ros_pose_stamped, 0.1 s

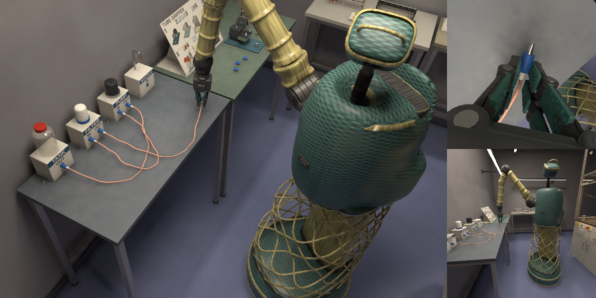R 310 -631 61, -1 -4 -100, -86 51 -1, 14. Camera 932 687 1298, -34 -59 -73, -89 45 5
pose: {position: {x: 0.3102, y: -0.6306, z: 0.0608}, orientation: {x: 0.496, y: -0.868, z: 0.014, w: 0.014}}
gripper: {position: 0.0142}

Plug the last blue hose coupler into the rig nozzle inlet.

pose: {position: {x: 0.3273, y: -0.6517, z: 0.0753}, orientation: {x: 0.558, y: -0.829, z: 0.015, w: 0.013}}
gripper: {position: 0.0004}
